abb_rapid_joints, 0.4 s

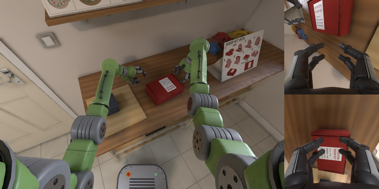R joints 9 41 19 50 52 -126 -173, 687 -263 139, 15 9 -98, -84 -50 -18, 40, tips 18 -28 147, 18 28 146, -18 28 147, -18 -28 146. L joints -5 -1 76 24 59 -83 -37, 661 13 159, 41 -58 -70, -31 64 -70, 39, tips 19 28 147, 18 -28 147, -18 -27 147, -18 28 147. Torso joints 777. Base. Head 0 55. Camera 107 -1 753, 57 0 -82, 0 -100 0
T_ROB_R: MoveAbsJ [8.9,40.7,18.7,50.0,51.5,-126.4,-173.3], vmax, fine, tool0;
T_ROB_R: g_MoveTo 39.6;
T_ROB_R: Set_thumb [18.5,-27.5,146.8];
T_ROB_R: Set_index [18.4,28.1,146.4];
T_ROB_R: Set_middle [-18.4,28.5,146.8];
T_ROB_R: Set_ring [-18.4,-27.6,146.5];
T_ROB_L: MoveAbsJ [-4.6,-0.9,75.9,23.8,59.4,-83.0,-36.8], vmax, fine, tool0;
T_ROB_L: g_MoveTo 39.3;
T_ROB_L: Set_thumb [18.5,27.7,147.0];
T_ROB_L: Set_index [18.4,-27.5,146.6];
T_ROB_L: Set_middle [-18.4,-27.3,146.8];
T_ROB_L: Set_ring [-18.4,27.7,146.8];
Set_torso [777.2];
Set_base [0.0,0.0,0.0];
Set_head [0.0,55.0];

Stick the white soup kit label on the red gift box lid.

T_ROB_R: MoveAbsJ [13.5,47.5,5.0,60.4,56.6,-132.5,-173.0], vmax, fine, tool0;
T_ROB_R: g_MoveTo 39.9;
T_ROB_R: Set_thumb [18.5,-27.0,146.8];
T_ROB_R: Set_index [18.4,28.7,146.8];
T_ROB_R: Set_middle [-18.4,28.5,146.7];
T_ROB_R: Set_ring [-18.4,-27.0,146.4];
T_ROB_L: MoveAbsJ [-4.5,-1.0,76.0,23.8,59.4,-82.9,-36.9], vmax, fine, tool0;
T_ROB_L: g_MoveTo 39.2;
T_ROB_L: Set_index [18.4,-27.3,146.5];
T_ROB_L: Set_middle [-18.4,-28.3,146.3];
T_ROB_L: Set_ring [-18.4,27.5,146.8];
Set_base [0.0,-0.2,0.0];
